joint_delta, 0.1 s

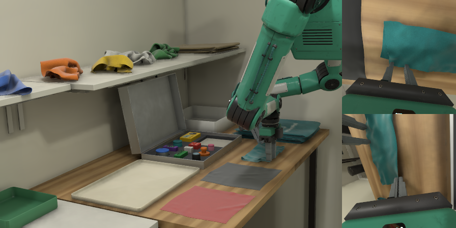R joints 9 35 -27 85 50 -104 -68, 386 -346 25, -47 9 -88, 88 -3 -48, 2. L joints 27 -9 -87 74 28 -86 80, 292 -196 15, -3 1 -100, -6 -100 0, 30. Torso joints 842. Base. Camera -279 1518 585, 50 -84 -21, -87 -50 -4

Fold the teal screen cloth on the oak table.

R500500500499500500500498 L499499499493499505498500 B500500500
